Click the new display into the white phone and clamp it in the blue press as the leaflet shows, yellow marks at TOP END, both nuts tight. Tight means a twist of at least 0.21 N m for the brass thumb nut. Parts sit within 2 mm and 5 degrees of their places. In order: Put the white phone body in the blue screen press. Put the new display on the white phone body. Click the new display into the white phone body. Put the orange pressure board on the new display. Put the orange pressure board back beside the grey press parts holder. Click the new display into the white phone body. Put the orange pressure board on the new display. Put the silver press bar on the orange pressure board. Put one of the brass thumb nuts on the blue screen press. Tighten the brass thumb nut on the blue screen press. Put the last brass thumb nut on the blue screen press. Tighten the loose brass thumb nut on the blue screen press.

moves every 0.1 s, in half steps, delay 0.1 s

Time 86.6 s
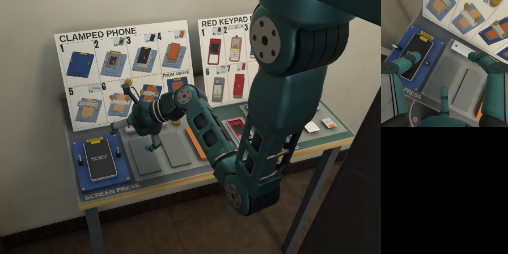C542 R469681441466584542591517539107t500438652i553531652m446531652e539645371

R418520473463500472500
R424518476463500472500
R428518476465500473500
R436520479469500475500
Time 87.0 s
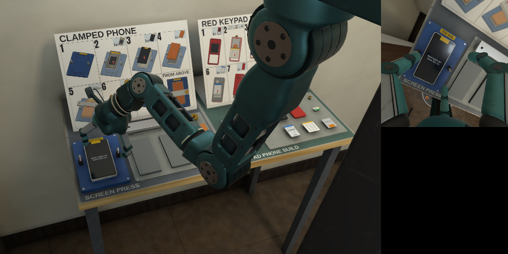C542 R453686436485597519593508535107t500438652i553531652m446531652e522640386

R446522482474498478500
R460528486480498483500
R474534489487500490500
R487534495493500496500
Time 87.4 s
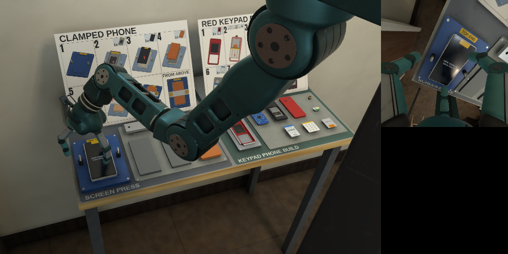C542 R444691432498600503594500535107t500438652i553531652m446531652e511635393

R496528500
R500520500
hold
hold
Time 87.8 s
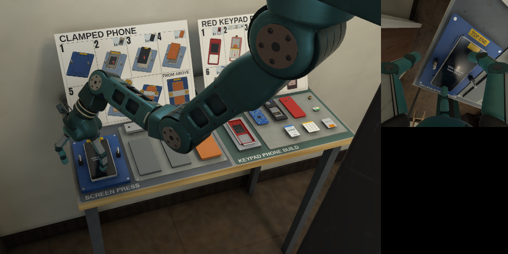C542 R442697431500600500594500535107t500438652i553531652m446531652e509633395

hold
R500504500
R500508500
R500510500
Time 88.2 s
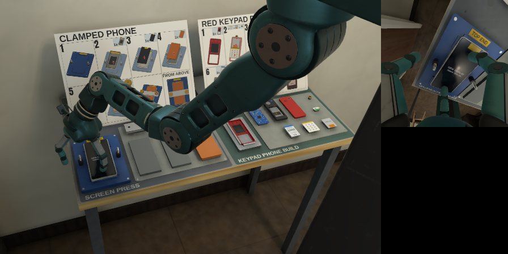C542 R442698431500600500594500535107t500438652i553531652m446531652e509633395

R500510500
R500512500
R500514500
R500518500
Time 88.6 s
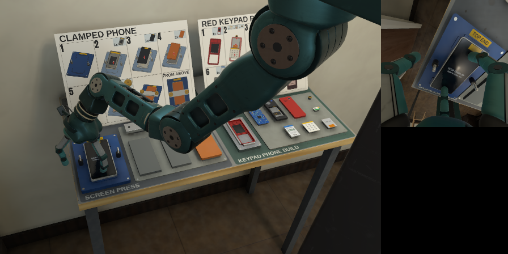C542 R442698431500600500594500535108t500438652i553531652m446531652e508632395

R500520500
R500522500m501499501
R501524498
R501526498i502501501m502499501
